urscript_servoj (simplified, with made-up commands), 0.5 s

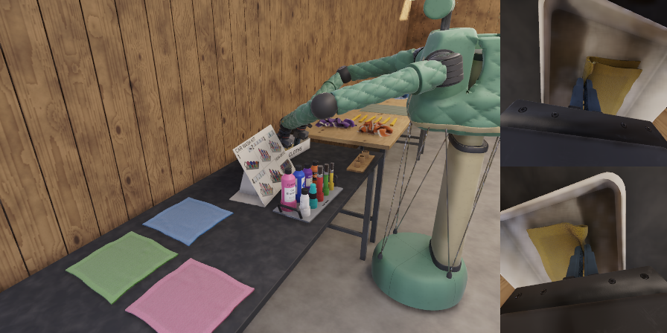R joints 77 33 -106 96 59 -69 6, 799 -120 32, 24 -10 -97, -89 37 -26, 5. L joints 78 27 -106 85 68 -56 -45, 868 50 33, 24 -10 -97, 89 -37 26, 4. Torso joints 801. Base. Camera 421 1911 774, 30 -87 -39, -95 -31 -5
right: servoj([1.3380, 0.5841, -1.8471, 1.6812, 1.0243, -1.2053, 0.0999])
right: rq_move(243)
left: servoj([1.3642, 0.4727, -1.8577, 1.4866, 1.1925, -0.9803, -0.7856])
left: rq_move(246)
set_torso([0.801])
set_base([0.000, 0.000, 0.0000])

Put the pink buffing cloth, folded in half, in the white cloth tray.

right: servoj([1.3417, 0.5866, -1.8445, 1.6920, 1.0264, -1.2128, 0.1043])
right: rq_move(218)
left: servoj([1.3676, 0.4777, -1.8567, 1.4977, 1.1916, -0.9851, -0.7811])
left: rq_move(218)
set_base([0.000, 0.000, -0.0001])
